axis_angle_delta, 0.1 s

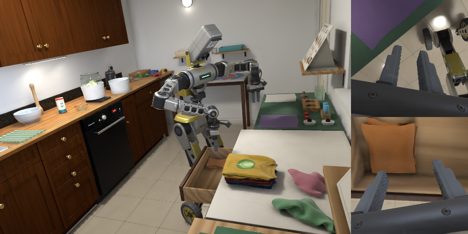R 391 -283 843, -1 3 -100, 64 -77 -3, 64. L 321 269 952, -1 0 -100, -47 -89 0, 24. Base. Camera 1307 -1334 1501, -72 62 -31, 68 72 -14

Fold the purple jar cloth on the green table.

right position: -0.2 1.7 2.3; rotation: -0.20 -0.08 0.98 4.9; gripper: 7.2
left position: 0.0 0.0 0.0
base: 0.0 0.0 0.0
